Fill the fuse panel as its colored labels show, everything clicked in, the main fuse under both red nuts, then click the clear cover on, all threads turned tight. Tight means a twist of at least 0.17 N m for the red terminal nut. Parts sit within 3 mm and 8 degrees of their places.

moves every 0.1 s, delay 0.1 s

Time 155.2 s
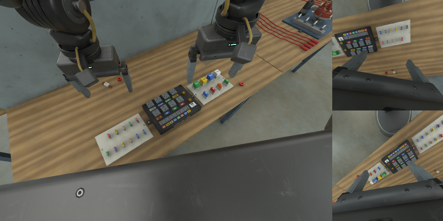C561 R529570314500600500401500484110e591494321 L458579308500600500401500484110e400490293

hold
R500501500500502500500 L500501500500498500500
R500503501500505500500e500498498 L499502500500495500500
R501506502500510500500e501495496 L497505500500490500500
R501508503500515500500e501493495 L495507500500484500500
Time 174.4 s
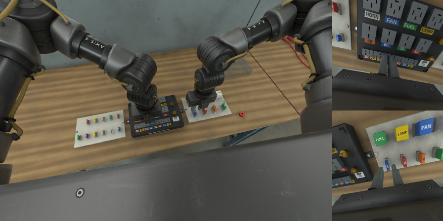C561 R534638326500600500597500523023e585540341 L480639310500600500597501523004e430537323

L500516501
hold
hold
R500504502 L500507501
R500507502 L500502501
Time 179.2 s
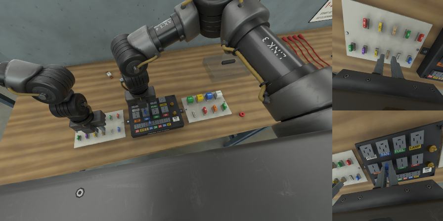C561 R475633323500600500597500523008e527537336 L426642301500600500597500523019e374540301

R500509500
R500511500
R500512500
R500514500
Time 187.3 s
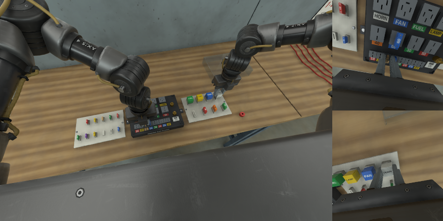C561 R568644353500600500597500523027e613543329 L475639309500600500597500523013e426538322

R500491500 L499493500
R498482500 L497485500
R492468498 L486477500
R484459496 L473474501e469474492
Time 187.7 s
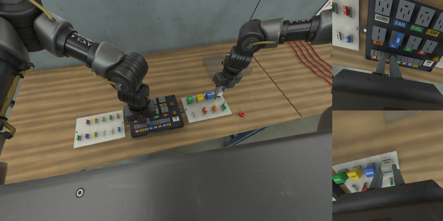C561 R567639353500600500597500523027e614541328 L474635308500600500597500523013e424535321

R467466494500500500500 L459483503e457481489
R452481492 L450496504500500500506e450494487
R444494490 L446505505e446502484
R442498491 L446507505e445504481
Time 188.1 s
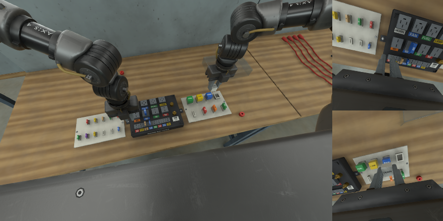C561 R552628351500600500597500523027e607534332 L457630310500600500597500523014e409529317

R443501490 L448507504e448505479
R443500489 L448505504e449504475
R444500489 L447506504e452504472
R443501489 L446506504
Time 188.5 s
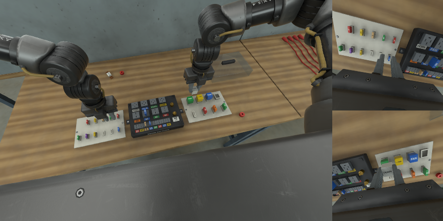C561 R529628346500600500597500523027e586533340 L435633312500600500597500523019e387531308

R442500491 L447506505
R443500490e445501504 L449507504e458512465
R443500490e444500500 L451510504e462518466
R444500490 L458514503
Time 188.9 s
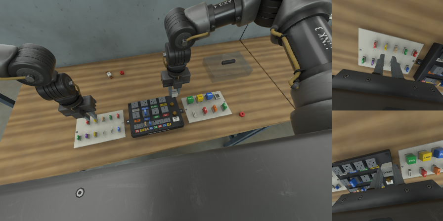C561 R505628342500600500597500523027e563534343 L414635313500600500597500523019e368534294

R443500490 L473516502
R444501490 L489516501
R444500490 L499510501
R445501490
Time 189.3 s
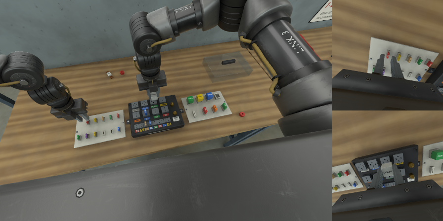C561 R482628338500600500597500523027e541535340 L404642314500600500597500523019e360540287

R448503490
R454507492
R471512495 L500500500
R490514499
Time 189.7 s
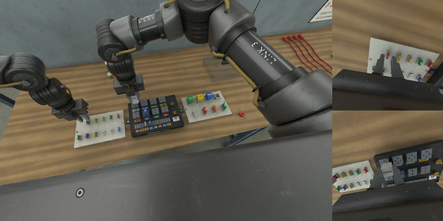C561 R461630334500600500597500523027e520539333 L404642314500600500597500523019e361541287

R500509501
R502503501
R501500500
hold
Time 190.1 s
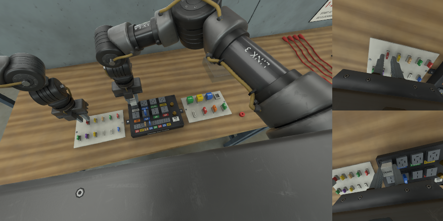C561 R460633334500600500597500523027e516541332 L404642314500600500597500523019e360541287

hold
hold
R501500500
R501501500
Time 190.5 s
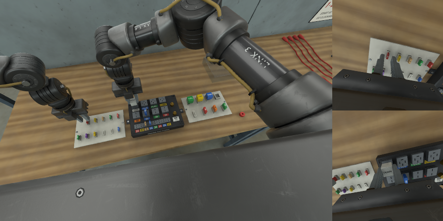C561 R460633334500600500597500523027e517542332 L404642314500600500597500523019e361541287

R501503500
R501504500
R500506500
R500508500
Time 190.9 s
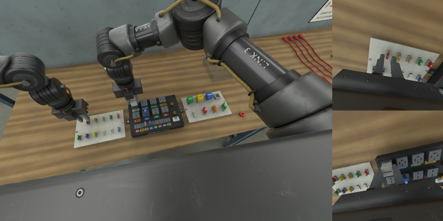C561 R460635334500600500597500523027e517542332 L404642314500600500597500523019e361541287

R500511500
R501513500
R501515500
R501518501
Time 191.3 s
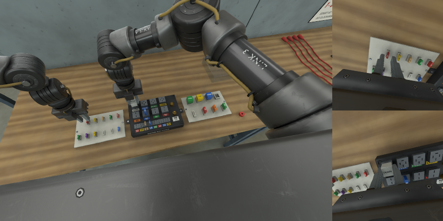C561 R460636335500600500597500523027e516544333 L404642315500600500597500523019e360541288

R501518501
hold
hold
hold
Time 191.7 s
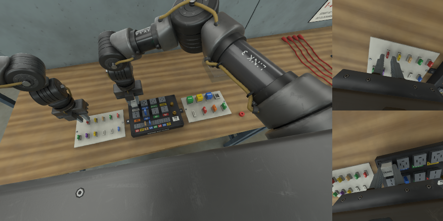C561 R460637335500600500597500523027e516544333 L404642315500600500597500523019e360541288

R501507500 L499503502
R501502500e499496499 L499507502
R501500500e499494499 L500510501
R501498500e499497499 L501510499
L501507499
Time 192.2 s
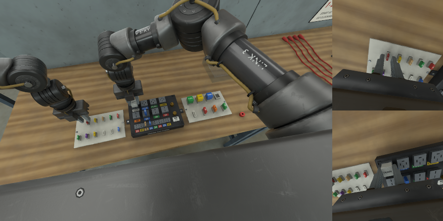C561 R460637334500600500597500523027e516543332 L404645314500600500597500523019e361542287

L500505500
hold
hold
hold
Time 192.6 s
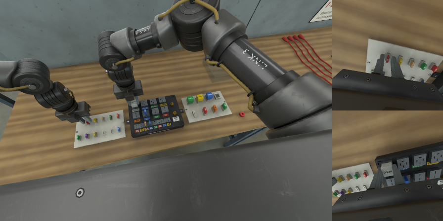C561 R460637334500600500597500523027e517543332 L404647314500600500597500523019e361544288

R501498500500500500510 L501500500500500500481
R501498500500500500509
hold
R500499500
hold
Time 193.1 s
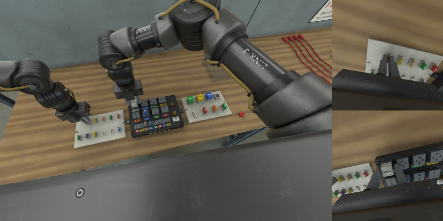C561 R460636334500600500597500523036e517543332 L404647314500600500597500523005e361544288

hold
R500496500 L500496500
R500489499 L500488499
R505477500 L506477499
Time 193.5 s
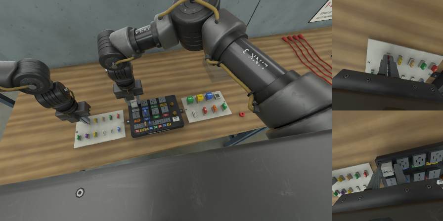C561 R460636334500600500597500523036e516542332 L404647314500600500597500523004e361544288

R513465502 L517466497
R527468505 L531468495e515477514
R542482507e538475512 L545479494e527483527
R553497509e545483514 L554492494e538492536
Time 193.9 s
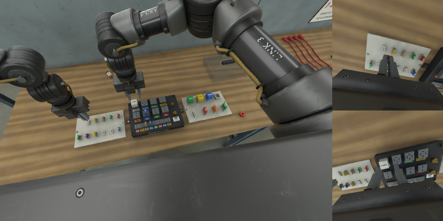C561 R466624335500600500597500523036e524534334 L411635313500600500597500523004e364536290

R555504510e549492514 L557497494e543497538
R555507509500500500506 L556499493e546498536
R555507509 L556499492e550499534
R554506508 L556498491e554499531
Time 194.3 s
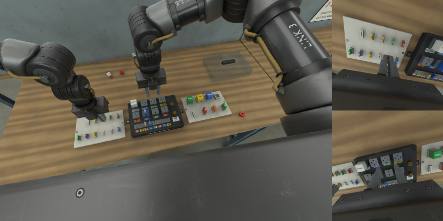C562 R487625339500600500597500523036e543530340 L433633310499600500597501523004e381534305

R555507509 L556498492e557500527
R554507509 L553500492e555502522
R555507509 L549504493e551505518
R554506509 L535509495
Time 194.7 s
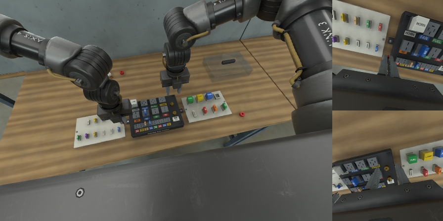C561 R510627343499600500597500523042e564530342 L456632307499600500597501523004e404533316

R554507509 L518513497
R553507509 L504512499
R553507509
R553507509e544503486 L499502501
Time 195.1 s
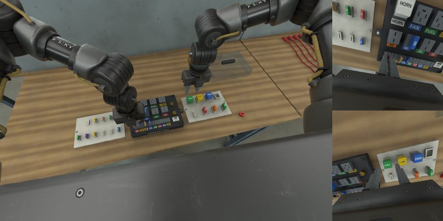C561 R532630347499600500597500523042e585532340 L465636306500600500597501523004e414538320

R552508508e542502484
R541510506
R523514503
R508512502
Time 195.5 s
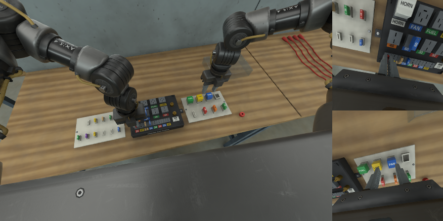C561 R553634350499600500597501523042e603534334 L465637306500600500597500523004e414539320

R501506501
R499501500
hold
hold
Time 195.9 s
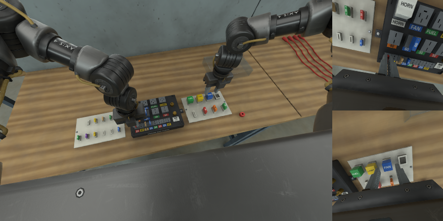C561 R555637350500600500597500523042e605536333 L465637306500600500597500523004e414539320

hold
hold
hold
hold
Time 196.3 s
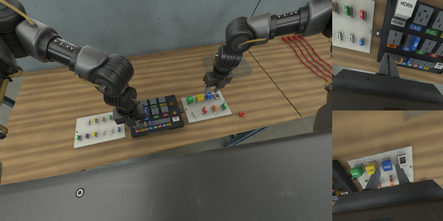C561 R555637350500600500597500523042e604536333 L465637306500600500597500523004e414539320

hold
R499500500
hold
hold
hold
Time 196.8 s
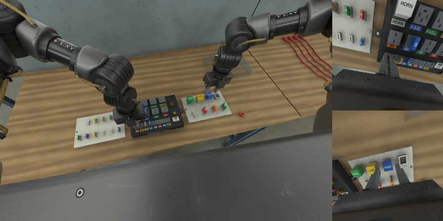C561 R555637351500600500597500523042e604536333 L465637306500600500597500523004e414539320

L500500499
L500501499500501500500
L500503499
L500505500
L500508500
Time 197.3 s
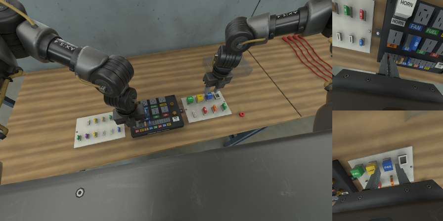C561 R555637351500600500597500523042e604536333 L465638306500600500597500522004e414539320

L500511500
L500514500
L500516500
L500514500
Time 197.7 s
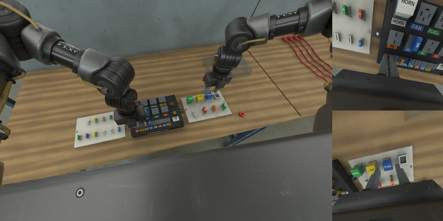C561 R555637351500600500597500523042e604537334 L465640307499600500597500522004e414541321

hold
hold
R500504502 L500507500
R500508501 L500502500
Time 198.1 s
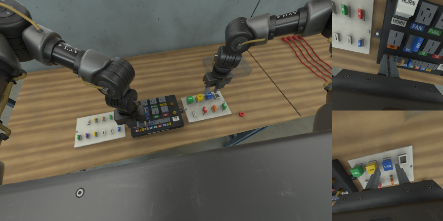C561 R555637351500600501597500523042e604537334 L465640307500600500597500522004e414541321

R500512501 L500499500
R500513500 L500498500
R500512499
R500509500
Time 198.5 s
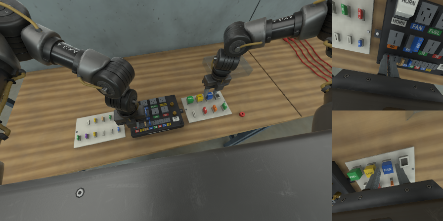C561 R555642350500600500597500523042e604539334 L465639306500600500597500522004e414541320

hold
hold
R500500499
hold
